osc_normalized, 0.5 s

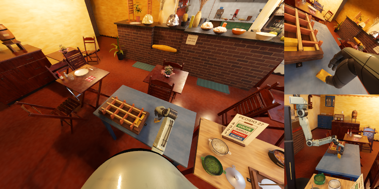R 557 -216 98, 0 0 -100, 99 11 0, 30, tips 19 32 148, 30 80 150, 9 81 150, -14 49 79. Base. Head -7 46. Camera 110 -10 887, 69 -8 -72, -12 -99 0

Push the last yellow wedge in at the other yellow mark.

[0.000, 0.004, -0.035, 0.007, 0.003, -0.004, 0.44, 0.001, -0.013, 0.000, 0.000, 0.011, 0.000, 0.000, 0.001, -0.006, 0.000, 0.000, 0.000, 0.000, 0.000, 0.000, 0.000, 0.000]
